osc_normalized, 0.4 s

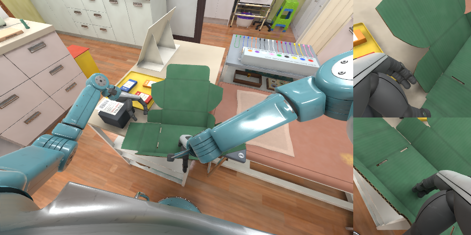R 331 29 34, -29 7 -95, 92 29 -26, 96, tips 15 -13 123, 21 106 124, 3 106 125. L 485 268 43, -46 -45 -77, -87 40 29, 51, tips 15 -14 124, 21 -79 125, 4 -80 125. Base. Head 12 54. Camera 147 15 553, 57 12 -81, 21 -98 0

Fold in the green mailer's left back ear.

[-0.005, -0.002, -0.020, 0.003, 0.008, -0.004, -1.00, 0.000, 0.000, 0.000, 0.000, 0.000, 0.000, 0.000, 0.000, 0.000, 0.017, -0.179, -0.045, -0.228, -0.023, 0.246, -0.08, 0.000, 0.000, 0.000, 0.000, 0.000, 0.000, 0.000, 0.000, 0.000, 0.000, 0.000, 0.000, 0.000, 0.000]
